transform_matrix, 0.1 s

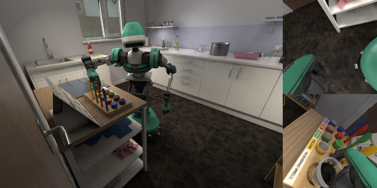R 511 -213 943, -1 -2 -100, 62 79 -2, 60, tips 15 10 124, 24 86 125, 6 85 125, -10 42 56, -22 42 51. L 172 334 515, -43 0 -90, -90 0 43, 12, tips 17 -28 107, 18 -67 108, 6 -43 74, -10 -40 66, -22 -39 59. Base. Camera 1353 398 1347, -86 -24 -46, -25 97 -3
right matrix: -0.786 0.619 -0.007 0.511 0.619 0.785 -0.019 -0.213 -0.006 -0.019 -1.000 0.943; gripper: 0.060; thumb: 0.015 0.010 0.124; index: 0.024 0.086 0.125; middle: 0.006 0.085 0.125; ring: -0.010 0.042 0.056; little: -0.022 0.042 0.051
left matrix: 0.001 -0.902 -0.432 0.172 -1.000 -0.002 0.001 0.334 -0.002 0.432 -0.902 0.515; gripper: 0.012; thumb: 0.017 -0.028 0.107; index: 0.018 -0.067 0.108; middle: 0.006 -0.043 0.074; ring: -0.010 -0.040 0.066; little: -0.022 -0.039 0.059
base: 0.000 0.000 0.000

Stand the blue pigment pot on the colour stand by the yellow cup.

right matrix: -0.785 0.620 -0.008 0.508 0.620 0.784 -0.015 -0.200 -0.003 -0.016 -1.000 0.939; gripper: 0.045; thumb: 0.016 0.028 0.122; index: 0.023 0.074 0.124; middle: 0.006 0.077 0.123; ring: -0.010 0.042 0.057; little: -0.021 0.041 0.051
left index: 0.017 -0.067 0.108; little: -0.021 -0.039 0.059
